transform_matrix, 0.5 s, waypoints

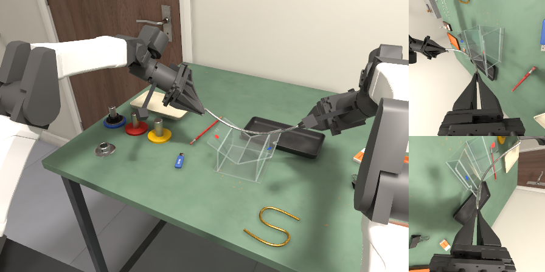R 579 -156 1011, 44 56 -70, 51 49 71, 4. L 560 90 1003, 29 -81 -52, 7 56 -83, 4. Camera -69 -194 1425, 74 32 -59, 39 -92 -1
right matrix: -0.740 0.507 0.443 0.579 0.669 0.486 0.562 -0.156 0.069 0.712 -0.699 1.011; gripper: 0.004
left matrix: -0.954 0.074 0.290 0.560 -0.202 0.556 -0.806 0.090 -0.221 -0.828 -0.516 1.003; gripper: 0.004

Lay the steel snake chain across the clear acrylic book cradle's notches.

right matrix: -0.735 0.516 0.440 0.578 0.674 0.485 0.557 -0.153 0.074 0.706 -0.705 0.977; gripper: 0.000
left matrix: -0.960 0.052 0.276 0.553 -0.201 0.560 -0.804 0.091 -0.196 -0.827 -0.527 0.967; gripper: 0.000
